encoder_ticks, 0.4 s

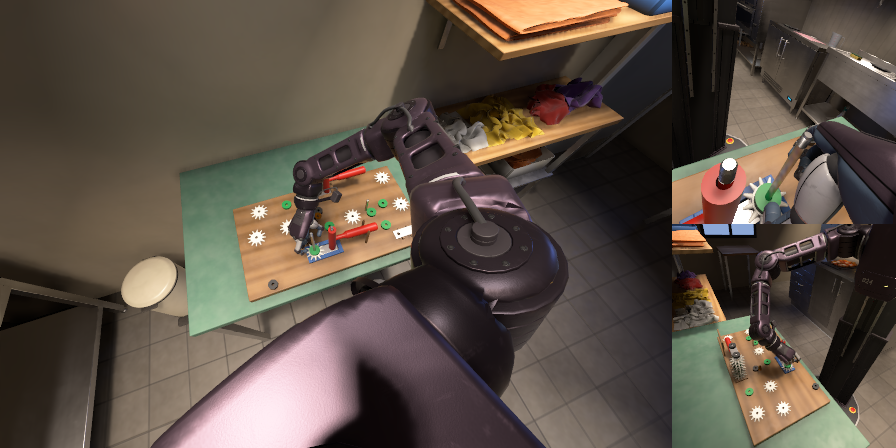R joints 67 46 -110 83 125 -59 -82, 352 -165 88, -33 -9 -94, -25 97 0, 32, tips 13 8 91, 13 70 92, 5 37 62, -8 34 55, -18 32 50. Torso joints 809. Base. Head -39 62. Camera 101 -44 711, 37 -30 -88, -64 -77 0
2805,2567,798,2992,3467,1380,1116,32,13,8,91,13,70,92,5,37,62,-8,34,55,-18,32,50,809,0,0,2048,1599,2749

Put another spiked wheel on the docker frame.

2924,2690,824,3139,3449,1292,1155,32,13,9,91,13,70,92,5,37,62,-8,34,55,-17,33,50,809,0,0,2048,1600,2749
